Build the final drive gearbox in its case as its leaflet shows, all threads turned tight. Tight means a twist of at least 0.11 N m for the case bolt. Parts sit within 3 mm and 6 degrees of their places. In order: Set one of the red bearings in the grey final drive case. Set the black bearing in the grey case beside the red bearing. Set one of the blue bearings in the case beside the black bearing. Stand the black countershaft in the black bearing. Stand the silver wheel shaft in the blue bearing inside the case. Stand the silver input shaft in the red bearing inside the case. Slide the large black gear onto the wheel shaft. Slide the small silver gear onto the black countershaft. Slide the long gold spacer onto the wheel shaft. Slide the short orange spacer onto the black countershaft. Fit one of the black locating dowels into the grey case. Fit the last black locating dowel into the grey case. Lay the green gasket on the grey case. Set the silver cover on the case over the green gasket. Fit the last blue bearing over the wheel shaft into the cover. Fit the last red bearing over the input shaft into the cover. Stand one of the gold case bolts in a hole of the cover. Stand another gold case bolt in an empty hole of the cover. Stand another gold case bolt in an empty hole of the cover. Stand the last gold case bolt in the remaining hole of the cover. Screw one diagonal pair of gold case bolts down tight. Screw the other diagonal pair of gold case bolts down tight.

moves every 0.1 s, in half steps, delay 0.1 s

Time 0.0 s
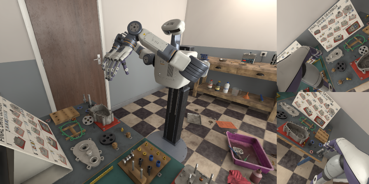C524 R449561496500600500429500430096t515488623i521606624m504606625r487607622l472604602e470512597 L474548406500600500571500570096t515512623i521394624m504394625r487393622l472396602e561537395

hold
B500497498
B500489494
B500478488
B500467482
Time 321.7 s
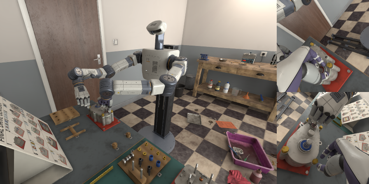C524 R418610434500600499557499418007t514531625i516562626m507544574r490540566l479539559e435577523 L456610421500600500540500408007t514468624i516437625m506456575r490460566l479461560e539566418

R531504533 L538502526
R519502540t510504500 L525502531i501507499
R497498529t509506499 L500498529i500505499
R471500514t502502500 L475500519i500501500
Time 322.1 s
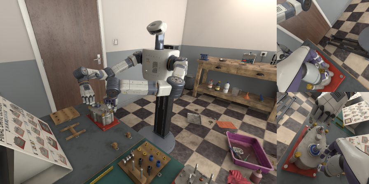C524 R423610440500600499558500418007t515531625i516562626m507544574r490540566l479539559e432585530 L462610427500600500540500408007t515469624i515438625m506456574r490460566l479461560e548567414

R456504494t499500500 L456502504
R455502477 L455502488i500499500
R465500466 L462502474t495498500
R479504464 L470504465
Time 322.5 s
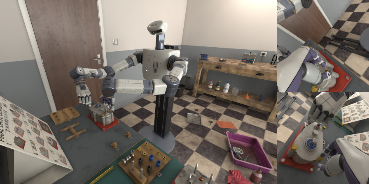C524 R415609437500600499558500418007t515532624i515564626m507544574r490540566l479539559e433578525 L455609425500600500540500408010t519472625i516438625m506456574r490460566l479461560e539566418

R505506472 L498506472t493496499
R529500486 L525498481t498499499
R545496504i499500500 L545502494t499500500
R544498521e487534537 L548502508t501501500e554502474
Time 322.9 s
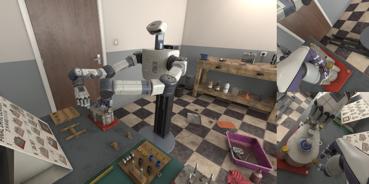C524 R418610434500600499557499418007t514531625i516562626m507544574r490540566l479539559e435577523 L456610422500600500540500408007t514468624i515437625m507456575r490460566l479461560e539566418

R531502533 L530502523
R519502540t510504500 L516498526i501507499
R495498528t508506499 L497490515i501506499
R471500514t502502500 L484482499i500502500
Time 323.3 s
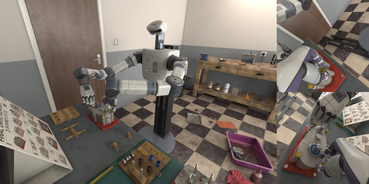C524 R423610440500600499558500418007t515531625i515562626m507544574r490540566l479539559e432584531 L461610426500600500540500408007t515469624i515437625m507456574r490460566l479461560e547567415

R457502492t499500500 L474476492i500499500
R457502478 L477472491
R465500469 L487480494i500499500
R484502467502500501500i500494499 L492494497
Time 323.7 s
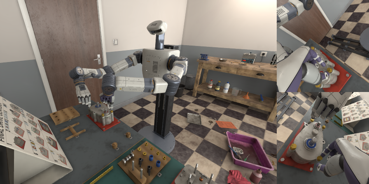C524 R415610438500600499558499418009t516531624i515566626m507544574r490540566l479539559e432580528 L457604424500600500540500408007t515469624i516438625m506456574r490460566l479461560e542564416

R510502471
R530500484i500499500
R540500505 L503498499
R539500522i500501500
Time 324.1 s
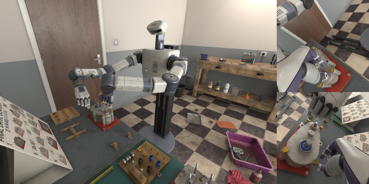C524 R418610434500600500558500418008t514530625i515562626m507544574r490540566l479539559e435577523 L456604424500600500540500408007t515469624i516438625m506456574r490460566l479461560e541563417

R526500530
R511498530t508506500
R494488513t506507499
R483482496t501502500
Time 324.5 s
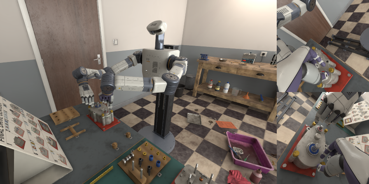C524 R422610439500600500558500418007t515531625i515562626m507544574r490540566l479539559e433583529 L457604424500600500540500408007t515469624i516438625m506456574r490460566l479461560e541563417

R477474487t499500500
R480472486
R488480492t499499500
hold
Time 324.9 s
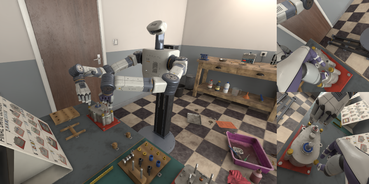C524 R418605437500600500558500418006t515532625i515562626m507544574r490540566l479539559e433578526 L456604424500600500540500408007t515469624i516438625m506456574r490460566l479461560e541563417

hold
hold
hold
hold
R505510503 L505512503
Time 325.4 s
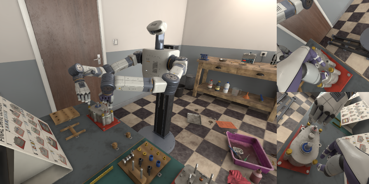C524 R418604437500600500558500418007t515531625i515562626m507544574r490540566l479539559e433577526 L456604424500600500540500408007t515469624i516438625m506456574r490460566l479461560e541563417

R507522505 L507524505
R505528503 L506530502
R500526500 L500526500
R487516494 L487516494
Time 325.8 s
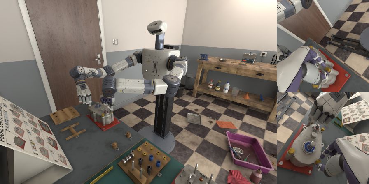C524 R419608437500600500558500418007t515531625i515562626m507544574r490540566l479539559e433580527 L458609425500600500540500408007t515469624i516438625m506456574r490460566l479461560e542566416

R481508485 L478506490
R492500480 L489500485
R514500483 L510500482
R532498500 L533500491499500502500
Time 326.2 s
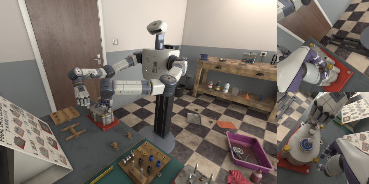C524 R417610434500600500558500418007t515531625i515562626m507544574r490540566l479539559e435577523 L455610422500600500540500408007t515469624i516438625m506456574r490460566l479461560e539566418

R541498518 L542500509e550502476
R532500534 L537500528
R519500540t509504500 L525500534i501508498
R495500528t507506499 L501500530i500505499
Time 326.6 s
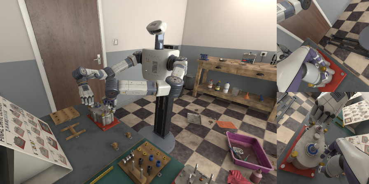C524 R422610439500600500558500418009t513529625i515563626m507544574r490540566l479539559e433583528 L461610425500600499540500408008t515469624i515436626m506456574r490460566l479461560e547567414

R471502514t502502500 L475502519i500501500
R456504494t499500500 L454502503
R456502479 L452500489
R467500467i499498499 L462500474
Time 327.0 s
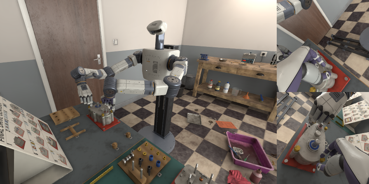C524 R418610440500600500558500419008t516532625i516567627m507544574r490540566l479539559e432583530 L457610428500600500540500408011t522473625i516438625m506456574r490460566l479461560e544567416

R480502465i500494499 L474502467t492494499
R505504472i500497499 L499502473t496495499
R529498486i500499500 L525500481t498499500
R544498503e493528524 L545500494
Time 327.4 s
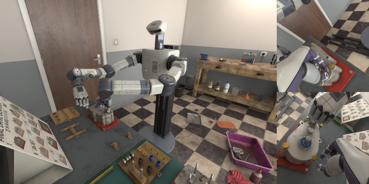C524 R416611434500600500558500418006t515531624i516562625m507544574r490540566l479539559e435576522 L454610422500600500539500408007t514468624i516437626m507456575r490460566l478461560e538566419

R542500519i500501500 L548504508t501501500e554504474
R531504533 L536504525
R519502540t509504500 L525502531i501507499
R497498529t508506499 L501498530
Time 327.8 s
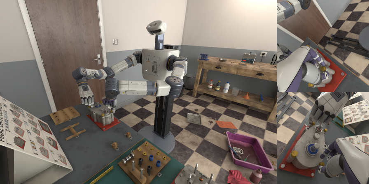C524 R422610439500600500558500418009t513529625i516562625m507544574r490540566l479539559e433582529 L461610425500600500540500408008t515469624i515436626m507456574r490460566l479461560e547567415

R471500514t502502500 L476500520i500501500
R457502492 L456502504i500499500
R457502478t498499500 L453502487
R467502467 L462500474t495498500
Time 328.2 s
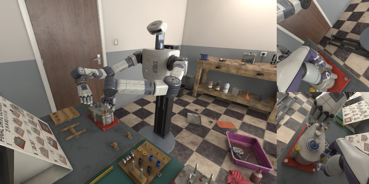C524 R417610439500600500558500419008t516532625i516567626m507544574r490540566l479539559e432580528 L457610427500600500540500408011t524473625i516438626m507456574r490460566l479461560e541567417

R479506464i499495499 L473502465t492496500
R505506472 L498504472t495495499
R529498486i500499500 L524498480t498499500
R545498504 L545502494t499500500e547502477
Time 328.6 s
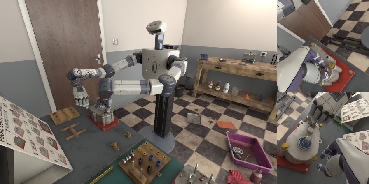C524 R416611434500600500558500418007t515531624i515562625m507544574r490540566l479539559e435576523 L454610422500600500539500408008t515469624i516436626m507456575r490460566l479461560e538566419

R542498519 L549504509
R531502533t504502500 L536504525
R517502538t510505500 L523502530i501507499
R495500528t507506499 L500498529
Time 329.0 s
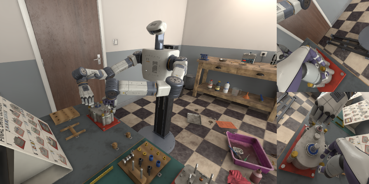C524 R422610439500600500558500418009t513529625i516562625m507544574r490540566l479539559e433583529 L461611425500600500540500408008t515469625i515436626m507456574r490460566l479461560e547567414

R471500514t501501500 L475498522i500501500
R456502494 L456502504
R457502478t498499500 L453500487
R470502470 L463500472
